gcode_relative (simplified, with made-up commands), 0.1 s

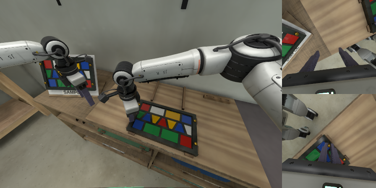R 395 49 77, 0 0 -100, 94 34 0, 12. L 481 286 123, 0 0 -100, -65 -76 0, 82. Base. Head 0 46. Camera 151 0 500, 70 0 -72, 0 -100 0

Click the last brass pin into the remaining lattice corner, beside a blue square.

T1 G91 G1 X1.0 Y0.9 Z-3.0 A0.0 B0.0 C0.0 S0.4
